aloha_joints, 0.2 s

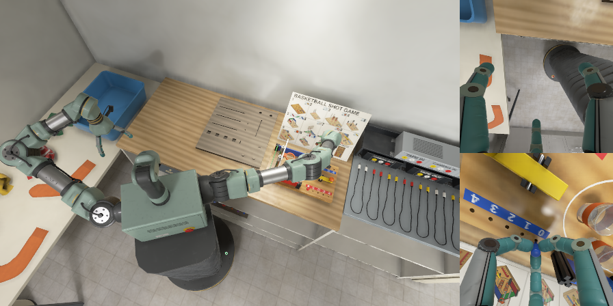R joints 48 96 -82 54 -86 79 55, 192 -786 42, 0 3 -100, 57 82 2, 11, tips 0 -14 132, 11 6 132, -12 6 132. L joints 120 47 -92 115 -105 122 -62, 399 213 329, 0 0 -100, 0 -100 0, 142, tips 0 82 147, 71 -41 147, -71 -41 147. Torso joints 430. Base. Camera -309 -174 1277, 47 -11 -87, -23 -97 0
[2.096, 0.815, -1.614, 2.004, -1.837, 2.137, -1.091, 1.00, 0.000, 0.082, 0.147, 0.071, -0.041, 0.147, -0.071, -0.041, 0.147, 0.831, 1.679, -1.438, 0.945, -1.497, 1.373, 0.954, 0.08, 0.000, -0.014, 0.132, 0.011, 0.006, 0.132, -0.012, 0.006, 0.132, 0.430, 0.000, 0.000, 0.000]

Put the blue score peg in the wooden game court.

[2.096, 0.815, -1.614, 2.003, -1.837, 2.137, -1.091, 1.00, 0.000, 0.082, 0.147, 0.071, -0.041, 0.147, -0.071, -0.041, 0.147, 0.827, 1.673, -1.450, 0.942, -1.481, 1.356, 0.956, 0.00, 0.000, -0.012, 0.131, 0.007, 0.004, 0.130, -0.009, 0.004, 0.130, 0.430, 0.000, 0.000, 0.000]
